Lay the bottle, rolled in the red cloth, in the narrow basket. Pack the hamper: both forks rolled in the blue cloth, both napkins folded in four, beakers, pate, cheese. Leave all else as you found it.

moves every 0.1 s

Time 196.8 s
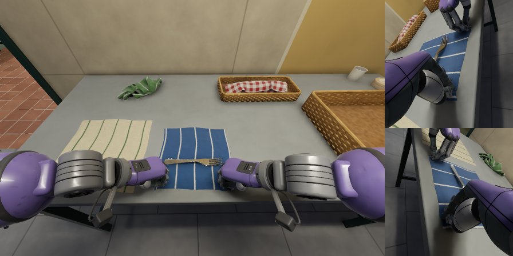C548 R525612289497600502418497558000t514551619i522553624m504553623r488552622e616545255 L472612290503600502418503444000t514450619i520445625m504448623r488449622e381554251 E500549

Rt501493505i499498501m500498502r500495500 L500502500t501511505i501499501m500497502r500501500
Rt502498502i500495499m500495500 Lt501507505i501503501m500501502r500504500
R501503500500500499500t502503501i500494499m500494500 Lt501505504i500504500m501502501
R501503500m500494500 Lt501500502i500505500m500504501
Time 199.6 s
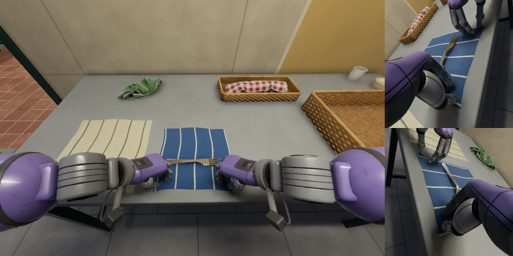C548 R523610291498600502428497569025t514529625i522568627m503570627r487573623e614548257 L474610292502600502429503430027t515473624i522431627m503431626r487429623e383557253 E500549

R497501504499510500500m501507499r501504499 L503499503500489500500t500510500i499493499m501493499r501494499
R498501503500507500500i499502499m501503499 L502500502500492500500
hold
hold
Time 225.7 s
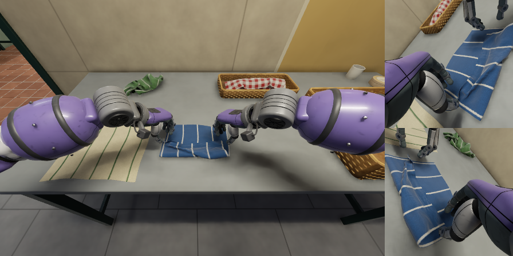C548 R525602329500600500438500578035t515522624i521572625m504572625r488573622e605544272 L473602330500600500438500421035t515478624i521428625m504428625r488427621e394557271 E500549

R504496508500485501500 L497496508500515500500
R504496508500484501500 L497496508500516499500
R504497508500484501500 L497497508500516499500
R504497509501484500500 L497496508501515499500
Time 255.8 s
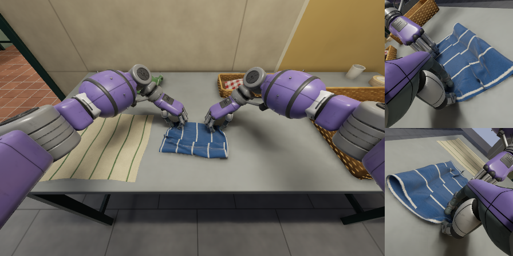C548 R523612346497600500402497482010t516539621i521563623m504565624r487565621e579551290 L480612351503600500402503518016t516465623i521435625m504434625r488434622e426556293 E500549

Rt501509497i500495499r500498500 Lt499511502
Rt500498502i500500501m500500501r500497500 Lt499510501
Rt500501501i500498500m500499501 Lt500500501i500501500m500501500r500505500
Rr500497500 Lt501489498i500507499m500503499r500506500
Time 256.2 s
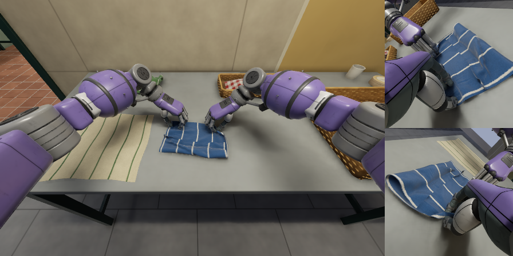C548 R523612346497600500402497482001t516545620i521559623m504562623r487562621e579551290 L480612351503600500402503518023t515472624i521433625m504433625r488434622e426556293 E500549

Rt500499501i500500501r500497500 Lt502477493i500513497m500507498
Rt499496502i500501501m500500501 Lt504470488i499516495m500509497
Rt499494502i500502501r500498500 Lt502484493i500509496m500506498r500502500
R500502500t499494502i500503501m500500501 Lt500499500i500503499m500502500r500503500
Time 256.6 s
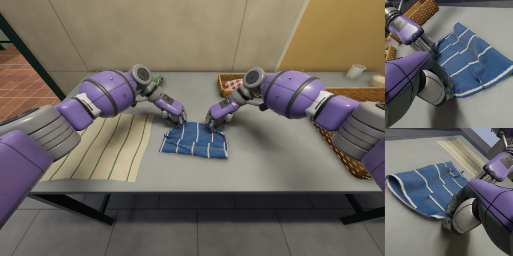C548 R523612346497600500402497482003t516542622i521559623m504561624r487559621e579551290 L480613351503600500402503518000t516451618i521443623m504442623r488439622e426556293 E500549

Rt500495502r500499500 Lt500505503i500501500m500499501r500503500
Rt500495502i500503501m500501501 Lt500507504i500500501m500498502r500503500
Rr500499500 Lt500507503
Rt499495502i500502501 Lt500506502i500499501r500502500
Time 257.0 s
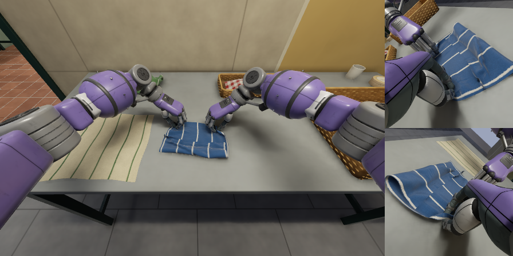C548 R522612346497600500402497482006t516540622i521561624m504561624r487558621e580551290 L480613351503600500402503518000t516457622i521443624m504440624r488442622e426556293 E500549

Lr500502500
Lt500504502i500498501
hold
Rr500499500 Lt500504502
hold
Rt499495501
R501502500500500499500t499494502r500501500 L500500501500500501500t499504501i500499500r500499500
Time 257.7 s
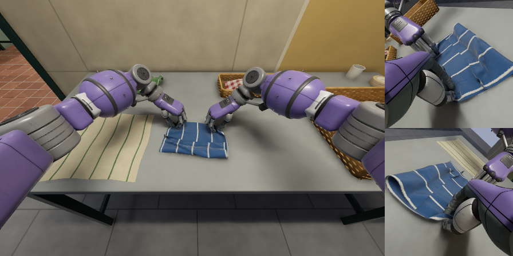C548 R522612346497600500402497482006t516540623i521561625m504561625r487557621e579551290 L480612351503600500402503518005t516460623i521441625m504440625r488444622e426556293 E500549

R501500500500500498500t499498502i500499501m500498501r500497500 L500499500500500502500t499501501i500502500m500502500r500504500
R501499500t500500502i500497501m500496501r500495500 L500499500t500499501i500503501m500504501r500506500
Rt500502501i500496500m500495500 L500498500t500497501
Rt500504500i500494500m500494500r500495500 Lt500496500i500505500m500505500r500506499
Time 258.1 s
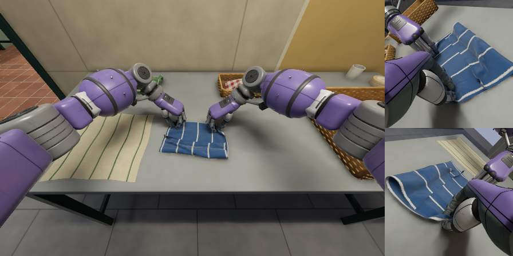C548 R523612346499600500402498482004t515539625i521559626m504558626r487553622e580551290 L480612350501600500402501518002t515460624i521443626m504443626r487449622e426555293 E500549

R500500500t500506500i500494500m500494500r500495500 Lt500495500i500507499m500506499
Rt500506500i500495500m500495500r500495500 Lt500495500m500505500r500503500
Ri500493499m500494499 Lt500495500i500506499m500505500
Rt500505499i500492498m500494499 Li500506499m500505500
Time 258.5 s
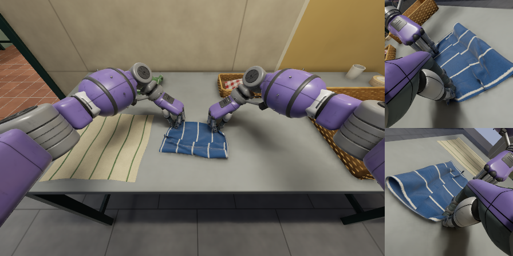C548 R523612346499600500402499482000t515542626i521555626m504553626r487548622e580551290 L480611350501600500402501518000t515458625i521447626m504448625r487453622e426555293 E500549

Ri500492498m500494499 Lt500496499i500503499m500501500
Rt500511497i499494498m500497498 Lt501488496i499508497m500504498
Rt501518494i499491496m501496497 Lt502481494i498511496m501506498
Rt502525491i498487495m501494496 Lt503477491i498512495m501507497
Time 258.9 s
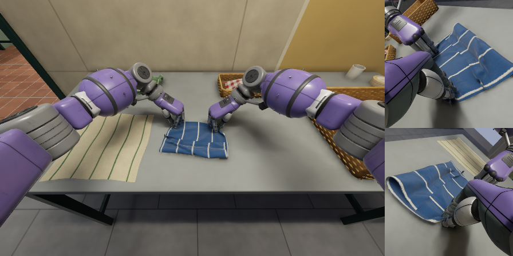C548 R523612346499600500402499482000t515541626i521554626m503551626r487547622e580551290 L480611350501600500402501518000t514458625i521450625m504451625r487453622e426555293 E500549

hold
hold
R500497499 L500497499t503479492
R500494498 L500494498
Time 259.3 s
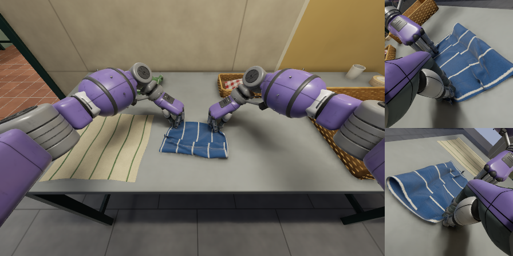C548 R523611346499600500402499482000t515543626i521554627m504551626r487547622e580551290 L480611350501600500402501518000t514456625i520448626m504452626r487453622e425555293 E500549

R500492498 L499492498
R500491497 L500491497
R500490496 L500490495
R500490494 L500490494
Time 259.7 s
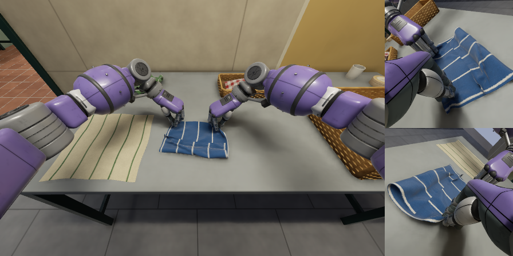C548 R523607344499600500402499482000t515543626i521554627m504551626r487547622e582549289 L480607349501600500402501518000t514456625i520448626m504452626r487453622e423554292 E500549

R500489493e508492498 L500489494
R500489493 L500489494t501501499i501501499m500498499r500496500
R500489493 L499489493
R500490494 L500490493
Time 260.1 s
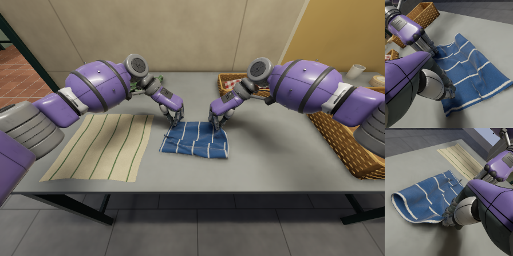C548 R523603341499600500402499483000t515543626i521554627m504551626r487547622e586546288 L480602346501600500402501518000t514457625i521448626m504450625r487450622e419553291 E500549

R500493496 L500493496t501496499i500504499
Lt501494498i500505499m500501500
hold
Lt501496499i500504499m500501500
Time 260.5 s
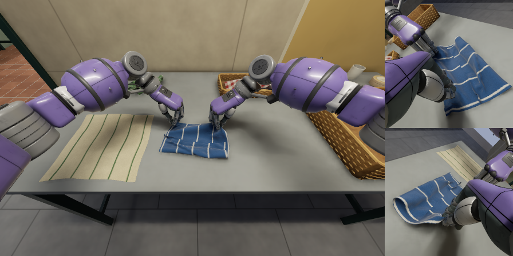C548 R523601340499600500402499482000t515543626i521554627m504551626r487547622e587545288 L479601345501600500402501518000t514457624i521448626m504450625r487449622e418552291 E500549

Lt501497499i500503499
hold
Lt500498499i500502499
hold
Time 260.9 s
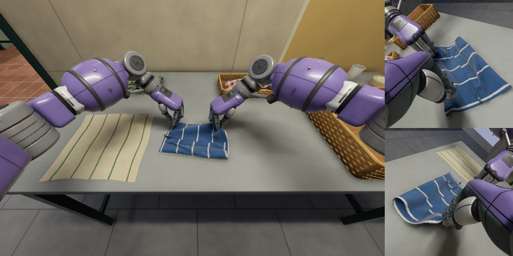C548 R523601340499600500402499482000t515543626i521554627m504551626r487547622e587545288 L480601345501600500402501518000t514459625i521450625m504451625r487449622e418552291 E500549

Li500499500m500499500
Lt501497499
R500499499 L499499501500496500500t501500499i500495501m500497501r500497500
R500497498 L497498503500489500500t500514501i502483503m500488502r500489501
R500495496 L495497504500483500500t500530501i502470503m500471502r499471502
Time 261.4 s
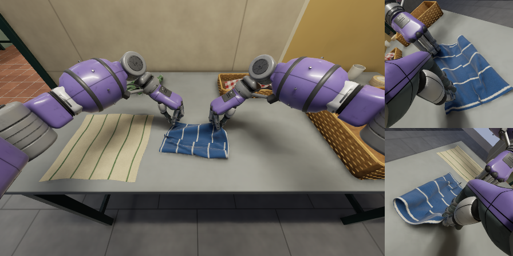C548 R523600340499600500402499482000t515543626i521554627m504551626r487547622e587545288 L479600346501600500401501510001t514463625i521448626m504446626r487445622e416552290 E500549

R500494495 L494496504500482500500t501534500i500463500m500469500r500469500
R500494496 L494496504500481500500e484495492
R500494496 L495496504500481500500m500487498r501488498
R500494496 L494496505500481501500t500503499i499495498m500493499r500493499
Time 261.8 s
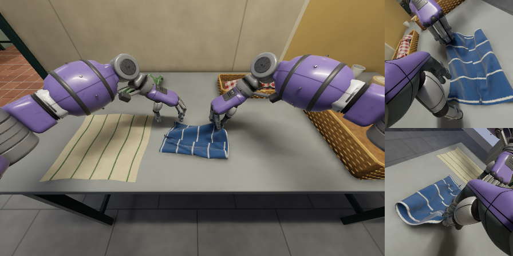C548 R523598338499600500402499482000t515543626i521554627m504551626r487547622e589544287 L477599348501600500402501482067t515495625i522412627m504415626r487414622e410551286 E500549

R501495496 L494497504500481501500
R500495495 L495496505500481500500r500498500
R500495495 L495496504500482500500
R500494496 L495497504500482500500
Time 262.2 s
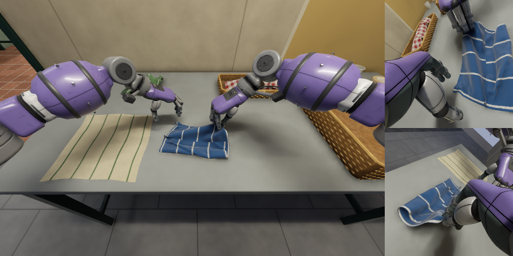C548 R523596336499600500402499482000t515543626i521554627m504551626r487547622e591543286 L474597349500600500410500456070t515496624i521411626m504411625r487410622e405550284 E500549

R500495496 L495497504500481500500
R500496495 L496498503500481500500
R500496495 L498498503500482500500
R500497495 L500498502500483500500e497497499
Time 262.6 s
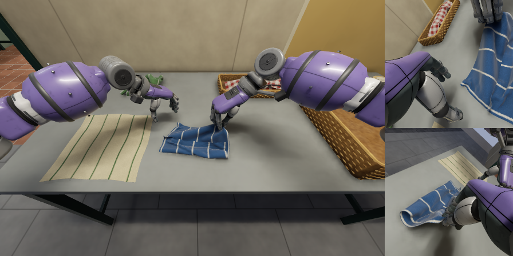C548 R523594334499600500402499482000t515543626i521554627m504551626r487547622e592543285 L473596351500600500426500432070t515496624i521411626m504411625r487410622e402549282 E500549

R500498495 L500499502500483500500
R500498495 L500499502500483500500
R500497495 L501499502500483500500
R500498495 L501500501500483500500
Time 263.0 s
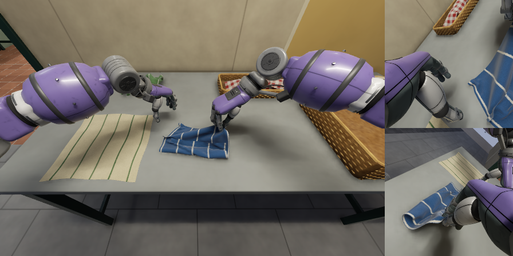C548 R523593332499600500402499482000t515543626i521554627m504551626r487547622e594542284 L473596352500600500446500416070t515496624i521411626m504411625r487410622e403549282 E500549

R500498495 L501499501500483500500
R500498494 L502499502500483500500
R500498494 L502499502500483500500e506499505
R500498495 L501500501500483500500
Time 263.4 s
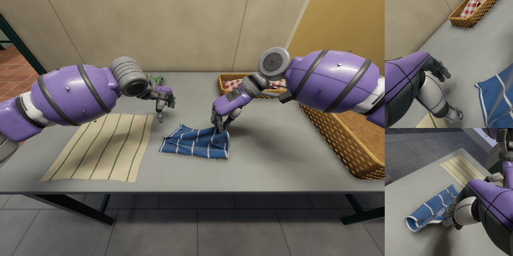C548 R523592330499600500402499482000t515543626i521554627m504551626r487547622e595542283 L473595352500600500469500405070t515496624i521411626m504411625r487410622e405549284 E500549

R500498495e503496498 L501499502500483501500
R500498495e503495498 L501499502500483501500
R500498495 L500499502500483500500
R500499495 L501500501500486500500
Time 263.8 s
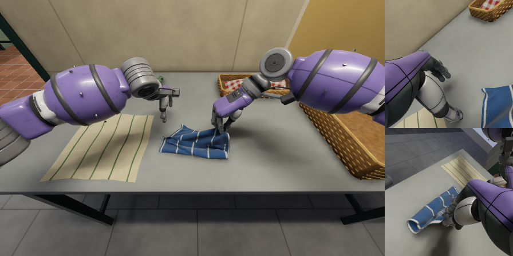C548 R523591327499600500402499482000t515543626i521554627m504551626r487547622e597541282 L473595353500600500494500400070t515496624i521411626m504411625r487410622e409550286 E500549

L500500500500493500500
hold
L500500500
hold
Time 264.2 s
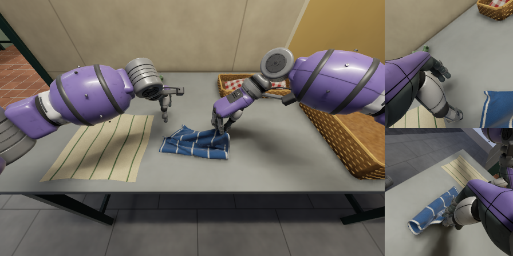C548 R523591327499600500402499482000t515543626i521554627m504551626r487547622e597541281 L474595353500600500500500400070t515496624i521411626m504411625r487410622e410551287 E500549

L502502499500502500500t500495500i500503500m500505500r500505500
L506507496500505500500t500489500i500509500m500511500r500510500
L510510494500507500500t500489500i500510500m500511500r500511500
L511511494500508500500t500496500i500504500m500505500r500505500
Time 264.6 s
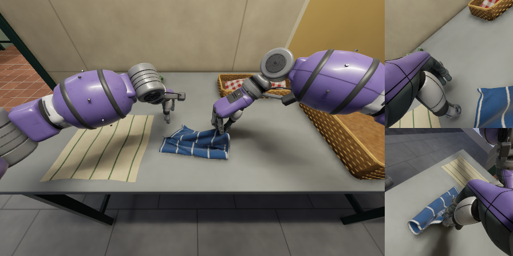C548 R523591327499600500402499482000t515543626i521554627m504551626r487547622e597541281 L477598352500600500493500400050t515486624i521420626m504421625r487420622e410552287 E500549

L511511494500508500500t500497500i500504500m500503500r500503500
L511511494500508500500t501493499i500505499m500503499
L511511494500508500500t501500500i500502500m500501500
L511511494500508500500t500495500i500504500m500502500
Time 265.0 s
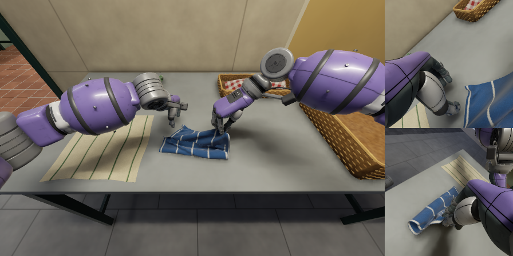C548 R523591327499600500402499482000t515543626i521554627m504551626r487547622e597541281 L481603349500600500480500402044t516483624i521423625m504423625r488422622e411554286 E500549

L511511494500508500500t500502500i500499500m500499500
L511510494501508500500m500499500
L509512495500506500500
L505515497500503500500t500501500
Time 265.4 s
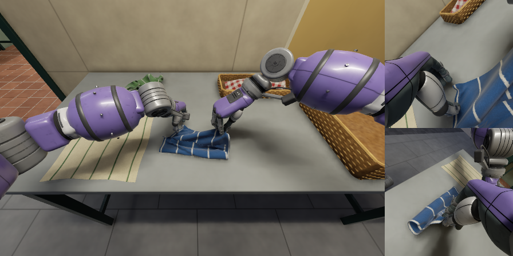C548 R523591327499600500402499482000t515543626i521554627m504551626r487547622e597541281 L485608347500600500471500404046t515484624i521423625m504423625r488422622e412557286 E500549

L501515499
L500510500e499502499
L499506500e499499500
L499505501
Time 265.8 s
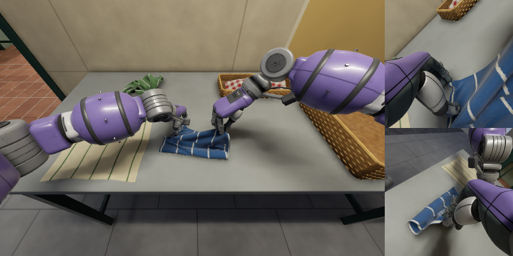C548 R523591327499600500402499482000t515543626i521554627m504551626r487547622e597541281 L485612347500600501471501404046t515484624i521422625m504423625r488422622e412558286 E500549

L500504500
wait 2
L500502500
hold
Lr500504500
Lt501487498i500507499m500503499r500506500
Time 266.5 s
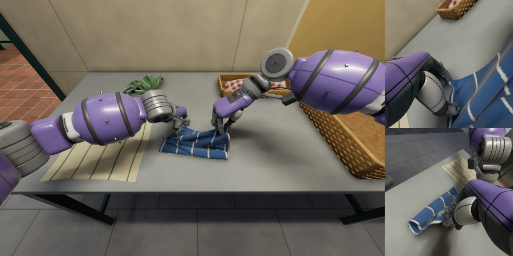C548 R523591327499600500402499482000t515543626i521554627m504551626r487547622e597541281 L486612347500600501471501404046t515484624i521423625m504423625r488424622e413558286 E500549

Lt502473494i500515497m500508498
Lt503467491i500518496m500510498r500503500
Lt503471490i500518496m500511498r500504500
Lt498519505i500492503m500498502r500499500
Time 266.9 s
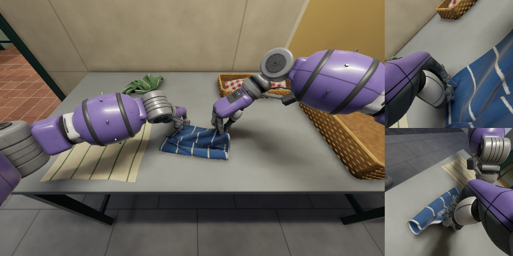C548 R523591327499600500402499482000t515543626i521554627m504551626r487547622e597541281 L485613347500600501471501404001t517453617i521439623m504434623r488429622e413559285 E500549

Lt498520507i500491503m500496502r500502500
Lt498523506i500490503m500497502r500501500
Lt500508502i500493502m500500501
Lt500502501i500500501m500503501r500503500
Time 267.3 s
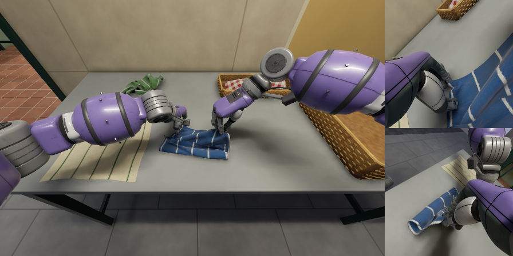C548 R523591327499600500402499482000t515543626i521554627m504551626r487547622e597541281 L486612347500600501471501404029t515474624i521431625m504430625r488430622e413559286 E500549

Lt501491499i500504499m500501499r500505500
Lt501482495i500510497m500504498r500505500
Lt502479494i500511497m500504498r500504500
Lt502477491i499513496m500506498
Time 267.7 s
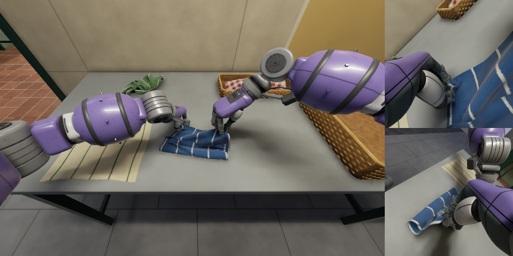C548 R523591327499600500402499482000t515543626i521554627m504551626r487547622e597541281 L485613347500600501471501404003t517456619i521441623m504435624r488436622e413559285 E500549

Lt503479491i499513496m500507498r500502500
Lt502486494i500510497r500502500
Lt501490496i500509498m500503500r500503500
Lt500496499i500507499m500500502r500504500
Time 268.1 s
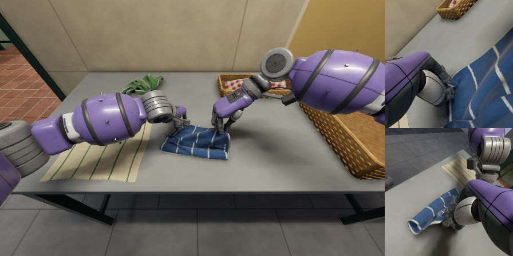C548 R523591327499600500402499482000t515543626i521554627m504551626r487547622e597541281 L485613347500600501471501404000t517454620i521440624m504441622r488439622e413559285 E500549

Lt500500501i500504500m500499502
Lt499502501r500503500
Lt499503502i500502500r500503500
Lt499504502i500501500
Lt500504502i500499500m500499501
Lr500501500
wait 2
